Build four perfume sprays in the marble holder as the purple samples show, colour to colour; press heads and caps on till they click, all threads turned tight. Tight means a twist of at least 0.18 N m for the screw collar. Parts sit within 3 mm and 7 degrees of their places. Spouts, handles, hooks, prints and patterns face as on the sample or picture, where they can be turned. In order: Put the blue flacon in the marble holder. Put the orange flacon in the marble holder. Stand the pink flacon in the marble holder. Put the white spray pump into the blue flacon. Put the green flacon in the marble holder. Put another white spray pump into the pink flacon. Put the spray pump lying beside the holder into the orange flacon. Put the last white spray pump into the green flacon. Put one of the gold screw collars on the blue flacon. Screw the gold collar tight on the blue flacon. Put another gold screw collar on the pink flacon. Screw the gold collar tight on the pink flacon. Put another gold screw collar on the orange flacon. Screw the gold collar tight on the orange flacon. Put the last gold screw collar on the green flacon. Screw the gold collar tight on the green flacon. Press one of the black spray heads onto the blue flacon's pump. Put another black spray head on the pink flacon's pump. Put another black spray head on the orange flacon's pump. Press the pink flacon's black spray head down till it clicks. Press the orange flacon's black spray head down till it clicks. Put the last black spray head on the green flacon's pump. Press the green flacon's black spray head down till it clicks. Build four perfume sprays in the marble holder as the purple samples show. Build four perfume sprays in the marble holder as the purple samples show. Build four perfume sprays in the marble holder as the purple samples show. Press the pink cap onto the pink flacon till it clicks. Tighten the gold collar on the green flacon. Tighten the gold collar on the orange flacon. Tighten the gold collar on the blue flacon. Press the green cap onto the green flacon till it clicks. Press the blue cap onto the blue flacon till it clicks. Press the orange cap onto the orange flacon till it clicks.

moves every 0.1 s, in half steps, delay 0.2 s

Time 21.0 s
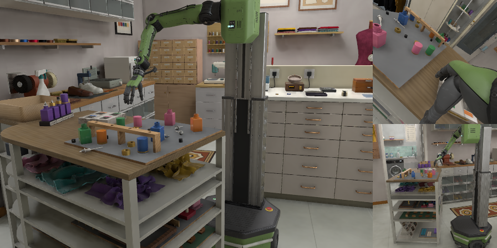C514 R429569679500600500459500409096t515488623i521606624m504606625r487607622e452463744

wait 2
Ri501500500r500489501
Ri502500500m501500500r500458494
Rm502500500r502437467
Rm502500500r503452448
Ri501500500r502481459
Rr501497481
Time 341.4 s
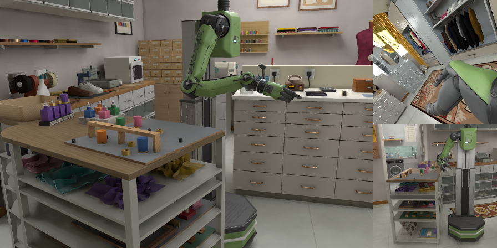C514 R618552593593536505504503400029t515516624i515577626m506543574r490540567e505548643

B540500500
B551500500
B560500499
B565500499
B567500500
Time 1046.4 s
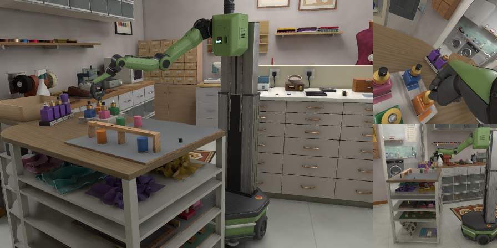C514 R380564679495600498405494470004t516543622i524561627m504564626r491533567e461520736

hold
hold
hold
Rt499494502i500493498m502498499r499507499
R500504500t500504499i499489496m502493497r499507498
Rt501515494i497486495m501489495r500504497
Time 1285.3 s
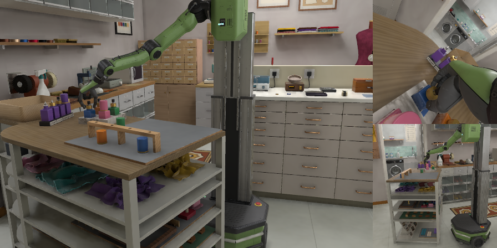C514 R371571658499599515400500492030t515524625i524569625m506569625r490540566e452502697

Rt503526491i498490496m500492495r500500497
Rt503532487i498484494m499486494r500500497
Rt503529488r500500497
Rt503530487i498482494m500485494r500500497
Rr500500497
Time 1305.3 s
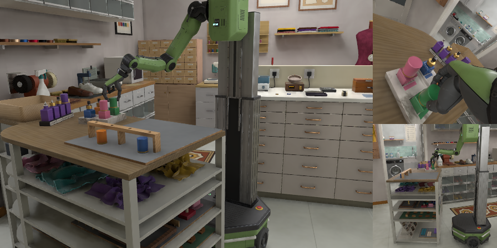C514 R399565672500600505401501486034t515521624i524571625m505569625r490543556e469521732

Rt500492500i500508500m500508500r500499502
Rr500499505
Rt500496500m501505500r500499505
Rr500499506
Rr500499505
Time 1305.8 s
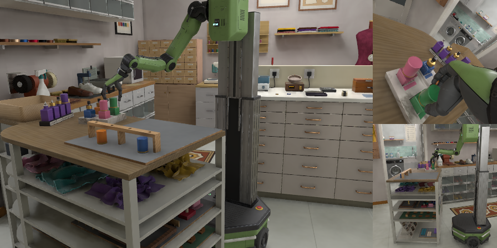C514 R399565672500600505401501486051t515513624i524579625m505578625r490542559e469521732

Rr500499504
hold
hold
R501486498t500498500i499503501m500503501
R501470498502502501500
R500456500502504501500
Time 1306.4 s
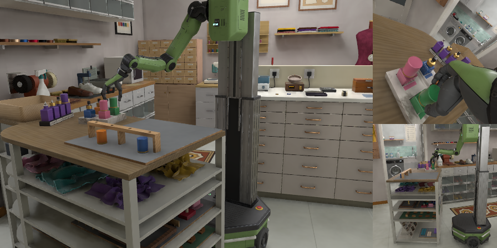C514 R399565672500600505401501486052t515513624i524580625m506580625r490540565e469521732

R500452500502504501500m500501500
R500452500500504503500
R502458501
R502474501502502501500
hold
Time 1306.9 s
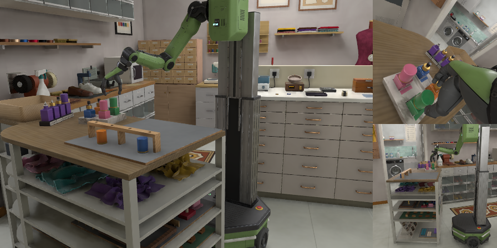C514 R399555672499600505401499489056t515511624i523583626m506583626r490540566e467519732

hold
hold
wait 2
B500500503
B500500509
B500500517
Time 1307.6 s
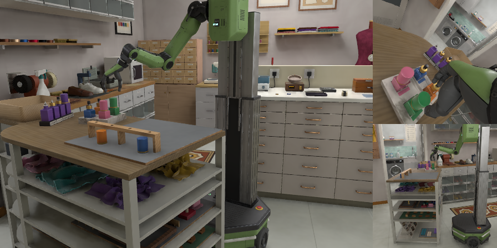C514 R400552672498600506401499489057t515511624i523583626m506583626r490540566e466519732

B500500524
B500500531
R501498498 B500500537
R501498498 B500500543
B500500549
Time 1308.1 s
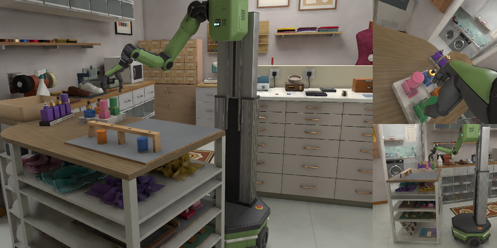C514 R403552662498600506401499483057t515511624i523583626m506583626r490540566e466519726

R501500498 B500500555
B500500561
R502500497 B500500565
B500500570
R501500498500500500500 B500500574
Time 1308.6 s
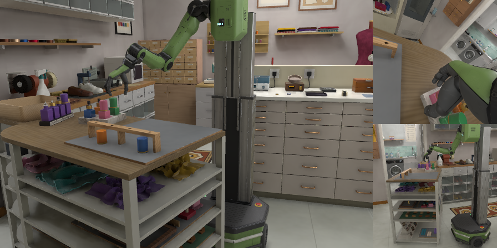C514 R416552634497600505406499466057t515511624i523583626m506583626r490540566e467519709

B500500578
B500500582
B500500585
B500500587
B500500588
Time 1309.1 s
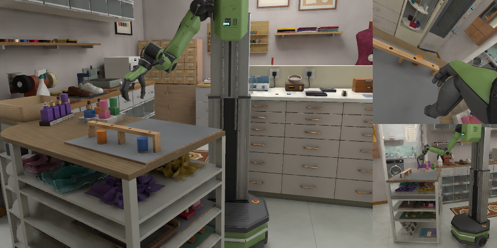C514 R445552599496600505418499442057t515511624i523583626m506583626r490540566e474519684

B500500590
B500500591
B500500592
B500500591
B500500590
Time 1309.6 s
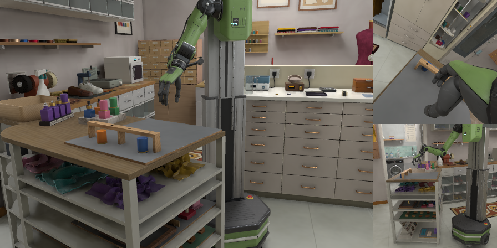C514 R488552568495600503440499420057t515511624i523583626m506583626r490540566e490519658

B500500589
B500500587
B500500584
B500500580
B500500577
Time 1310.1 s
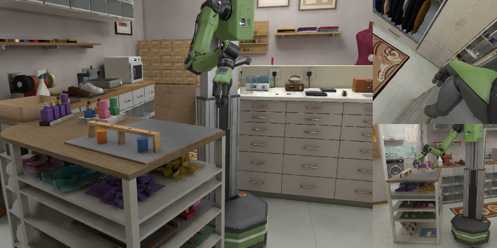C514 R540552553494600501468499405057t515511624i523583626m506583626r490540566e513519639

B500500573
B500500570
B500500564
B500500559
B500500553
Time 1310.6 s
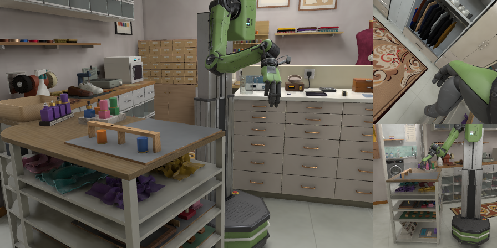C514 R586552553494600500495499400057t515511624i523583626m506583626r490540566e537519629

B500500547
B500500541
R497500500 B500500535
B500500529
B500500521
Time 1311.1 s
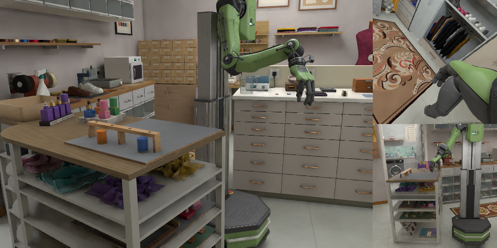C514 R616552561494600498513499401057t515511624i523583626m506583626r490540566e554519626

B500500514
R498500499 B500500507
B502500501
B506500493
B513500485
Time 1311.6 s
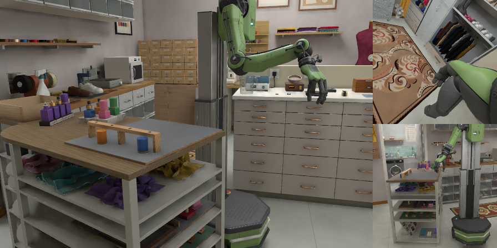C514 R627552565494600498520499402057t515511624i523583626m506583626r490540566e561519626

B521500476
R504502498500500500500 B528499469
R504502498 B534499461
B540498455
R498500499 B546498450
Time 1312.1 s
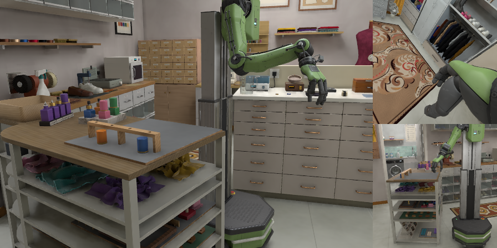C514 R624552558494600498514499401057t515511624i523583626m506583626r490540566e562519622

B552497444
B557497439
B562496433
B566496429
R498502499 B569495425
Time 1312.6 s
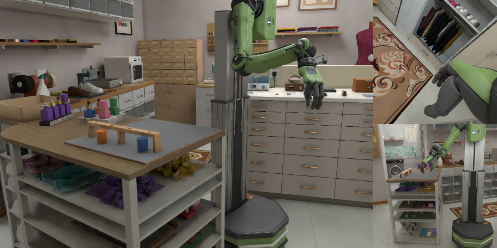C514 R613552536494600499496499400057t515511624i523583626m506583626r490540566e563519610

B572495422
B574494418
R498500499 B576494418
B577494416
B578494417
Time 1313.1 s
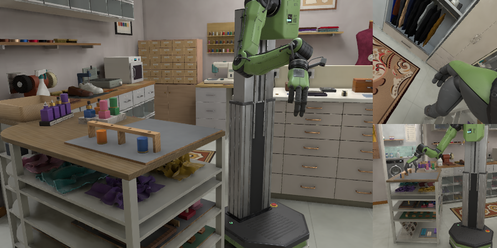C514 R590552508494600501469499405057t515511624i523583626m506583626r490540566e562519594

B577494416
B577494417
B575494419
B573494421
B571494424
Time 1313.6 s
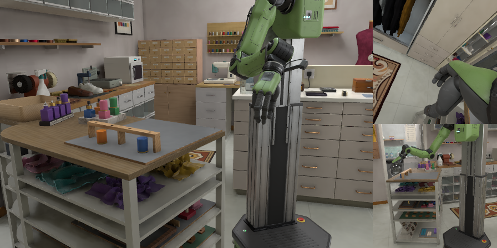C514 R557552486494600503442499418057t515511624i523583626m506583626r490540566e556519576

B568495428
B563495433
B559496438
B553496442
R509502497 B548497449
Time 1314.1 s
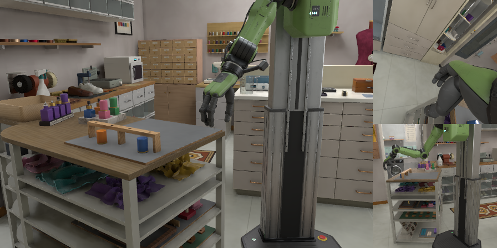C514 R521552475496600504422499437057t515511624i523583626m506583626r490540566e546518559

B542497454
R508512481 B536498462
B530498469
B525498474
B518499482
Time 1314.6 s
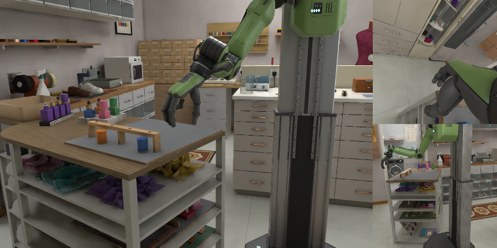C514 R497551475496600505412499452057t515511624i523583626m506583626r490540566e537518552

R510508485 B510499493
hold
hold
hold
hold
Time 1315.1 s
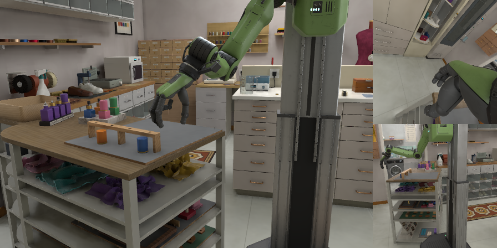C514 R490551474497600505410499457057t515511624i523583626m506583626r490540566e534518549

hold
hold
hold
hold
hold
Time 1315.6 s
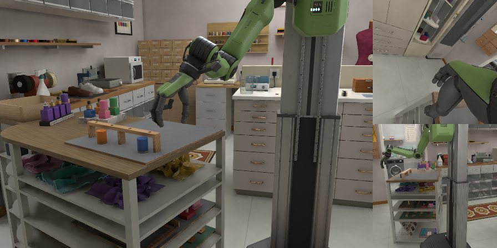C514 R490551475497600505410499457057t515511624i523583626m506583626r490540566e534518549

R496514492503508500500 B500500500
R479520502504516498500
R461526514507526497500
R450532523508532499500
R443532533508538499500
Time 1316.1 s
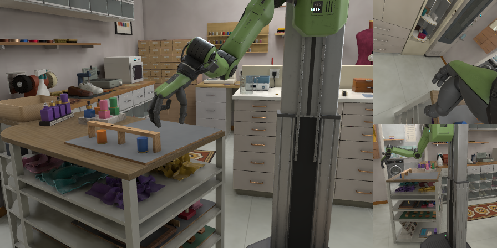C514 R487552477498600506408500462057t515511624i523583626m506583626r490540566e533517549

R442532538508540499500
R445532540510540500500
R449532542510538500500
R450532543512538501500
R454532546512540501500
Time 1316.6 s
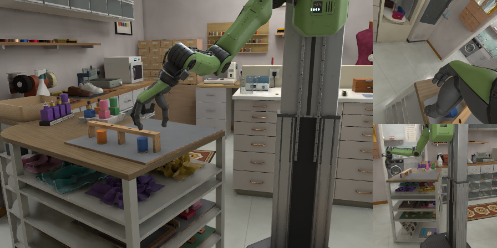C514 R472557490504599512400505493057t515511624i523583626m506583626r490540566e527513549

R458534546512540501500
R461536546512538501500
R466536542510534502500
R470538535509530501500
R475540529509526501500
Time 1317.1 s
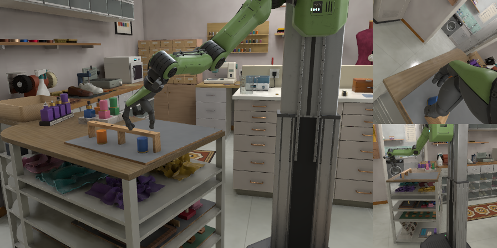C514 R461562509510598519404505527057t515511624i523583626m506583626r490540566e522508550

R478538521507522500500
R480534511506518502500
R483532500504512501500
R485524490
R488518479502502501500
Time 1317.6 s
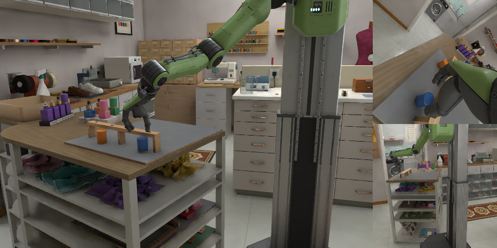C514 R457568522514597521412503548057t515511624i523583626m506583626r490540566e520507551

hold
hold
R478502482506504499500
R466484493508510499500
R452464506509516497500
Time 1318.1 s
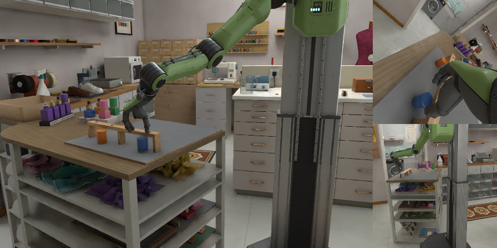C514 R457569525514597522413502550057t515511624i523583626m506583626r490540566e520507551

R446452514511520495500
R447444519511520495500
R451444522509520494500
R456452521507520493500
R464462516507518493500
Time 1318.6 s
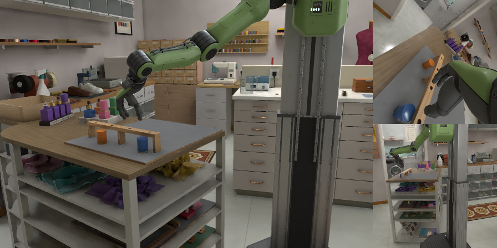C514 R450557533521594526421501561057t515511624i523583626m506583626r490540566e514499549

R472480502
hold
hold
hold
B496500501
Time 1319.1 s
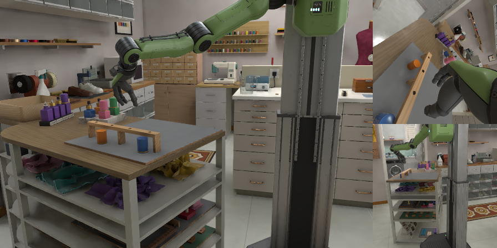C514 R446548540528592527428501570057t515511624i523583626m506583626r490540566e510492548

B484500504
B469500508
B459500508
B462500506
B476500502
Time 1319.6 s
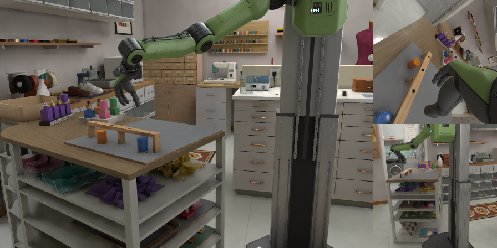C514 R449548542527592528427501568057t515511624i523583626m506583626r490540566e512492552

B492500505
B500500519
R477514460 B502500539
B501500552
R485502482500500500500 B500500549
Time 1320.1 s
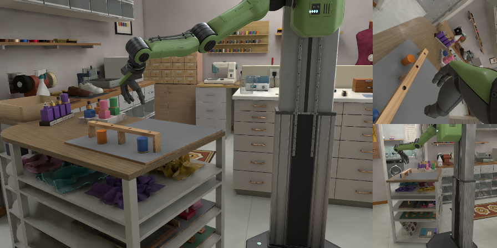C514 R452548546526592528424501565057t515511624i523583626m506583626r490540566e515492559

B499500532
hold
R478510480
hold
hold
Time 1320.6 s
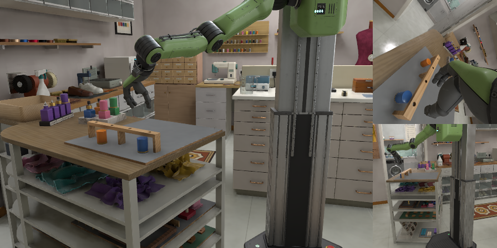C514 R459547525522592531417501556057t515511624i523583626m506583626r490540566e520492544

hold
hold
hold
hold
R476510471497500500500
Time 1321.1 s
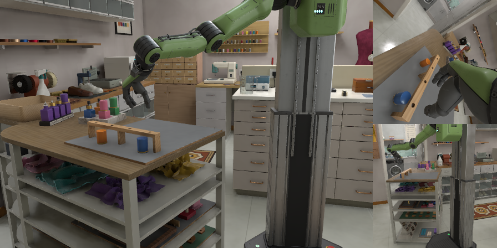C514 R459547526523592531418501557057t515511624i523583626m506583626r490540566e520492545

R474510467494498501500
R474510464494498501500
R474510467496498502500
R476508471
R478508475
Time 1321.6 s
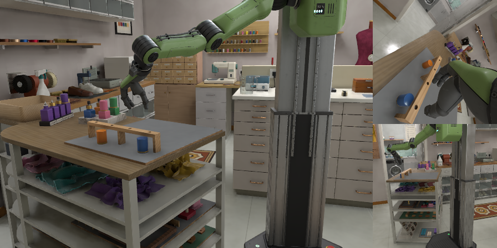C514 R457548524522593528417503555057t515511624i523583626m506583626r490540566e520491544

hold
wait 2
R482518477e494498498
R482532477e494514498
R482550477e494530498
R481560475e495536497
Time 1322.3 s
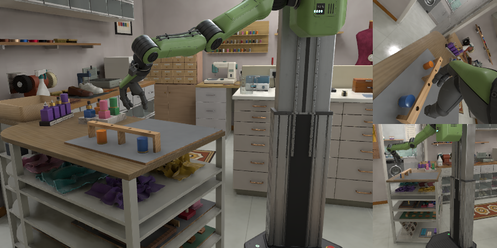C514 R456548523521594527417503555057t515511624i523583626m506583626r490540566e520491543

R483568476e498540496
R483566476e498538496
R482558477e495536497
R482554477e494536498
R482548477e494534498
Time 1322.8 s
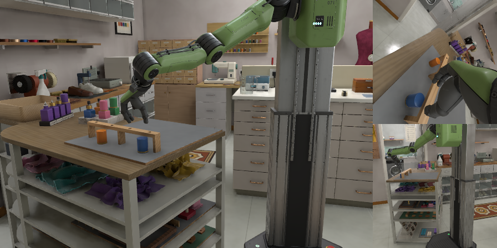C514 R456562523521594527417503555057t515511624i523583626m506583626r490540566e520504543

R482538477e493526500
hold
hold
hold
hold
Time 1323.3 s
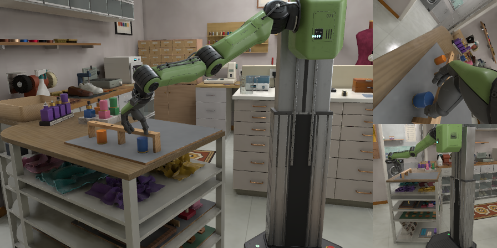C514 R456570523521594527417503555057t515511624i523583626m506583626r490540566e520513543

hold
R485518482
R489526485
R489532488503502500500
R489532488
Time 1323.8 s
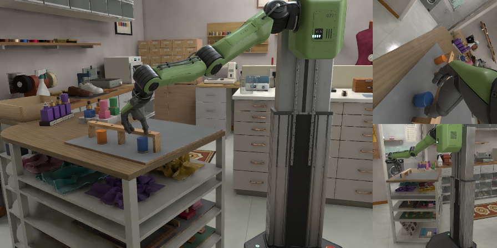C514 R456571523521594527417503555057t515511624i523583626m506583626r490540566e520513543

R489532488
R489532488503500500500
R489530488
R490530486
R490528486
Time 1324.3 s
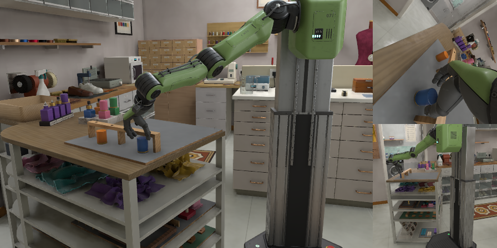C514 R458576526522593529417502556057t515511624i523583626m506583626r490540566e521515544

R488526486502502501500e500494497
R486520485
hold
hold
hold
